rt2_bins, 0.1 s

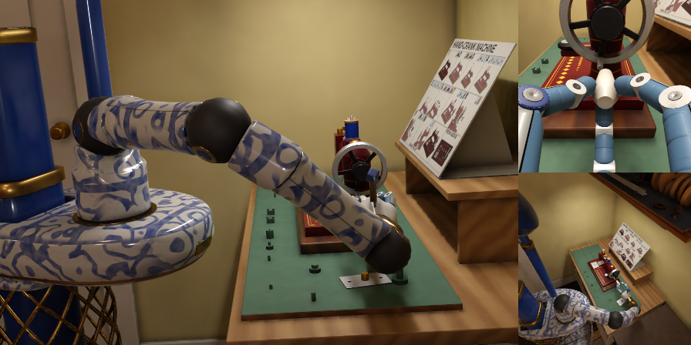R 492 223 125, -38 93 0, 80 33 -50, 19, tips 0 -17 146, 16 9 146, -14 8 146. Base. Camera 797 -922 482, -41 88 -23, 91 40 -7

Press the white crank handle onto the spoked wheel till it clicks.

0 127 129 128 128 127 129 248 128 128 128 128 128 128 128 128 128 128 128 128
